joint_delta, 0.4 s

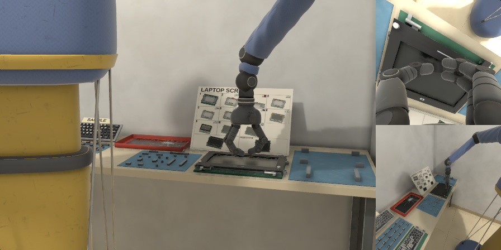R joints 54 88 -94 109 -54 -12 15, 411 -664 51, -4 1 -100, -3 100 1, 16, tips 0 -21 159, 15 16 160, -15 18 160. Torso joints 915. Base. Camera -1107 -269 442, 98 -12 -18, -12 -99 0

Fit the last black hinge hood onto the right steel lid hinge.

R467555486498551527617484t500505498i500497499m500497499 B500500500
